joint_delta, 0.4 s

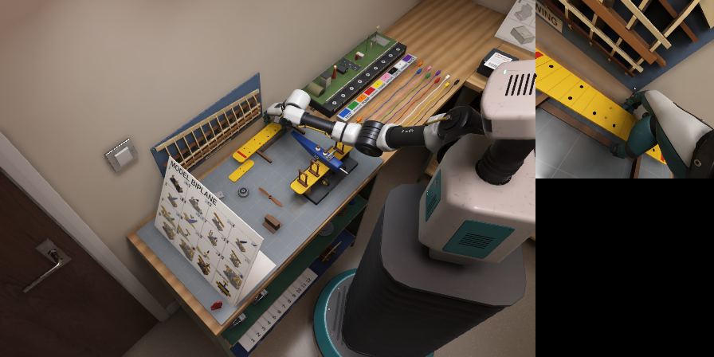R joints 34 24 51 9 -52 18, 576 -500 883, 0 0 -100, 88 -48 0, 68, tips 15 5 124, 24 88 125, 6 89 125, -10 40 66, -21 39 60. Torso joints 449. Base. Camera 300 541 2071, 17 -54 -82, -97 -24 -4

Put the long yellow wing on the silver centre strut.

R507500493504494495470t501516499i499490500m500491499r500501498l500501498 B500500500
